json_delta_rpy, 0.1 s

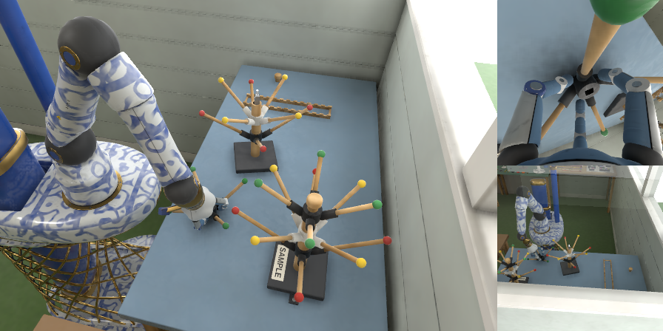R 380 -10 25, 10 43 -90, 21 87 44, 51, tips 0 -21 147, 34 19 147, -34 20 146. Base. Camera 531 -600 819, -4 70 -71, 100 7 1

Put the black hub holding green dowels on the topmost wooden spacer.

{"arm": {"grip": 0.29, "index": {"index_x": -8.1, "index_y": -4.0, "index_z": 0.1}, "middle": {"middle_x": 9.0, "middle_y": -6.1, "middle_z": 0.1}}}
